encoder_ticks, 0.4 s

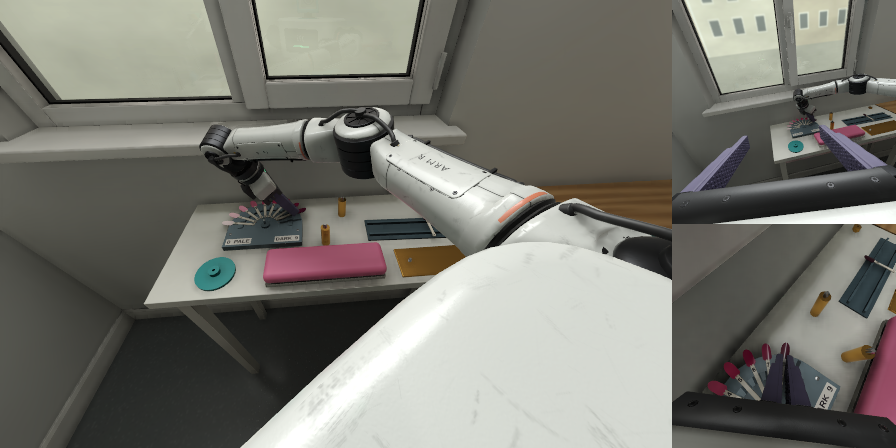R joints 90 13 -104 47 -101 99 132, 596 -270 36, -7 -47 -88, -99 14 0, 6. L joints 25 52 48 144 -71 94 17, 327 237 367, 70 -64 -32, -67 -74 2, 128. Torso joints 278. Base. Head -40 45. Camera 133 -52 470, 55 -45 -71, -64 -77 0
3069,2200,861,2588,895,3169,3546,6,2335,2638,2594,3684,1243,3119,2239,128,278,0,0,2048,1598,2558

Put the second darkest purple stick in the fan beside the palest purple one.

3067,2201,859,2595,890,3165,3555,20,2335,2638,2594,3684,1243,3120,2239,128,278,0,0,2048,1599,2558
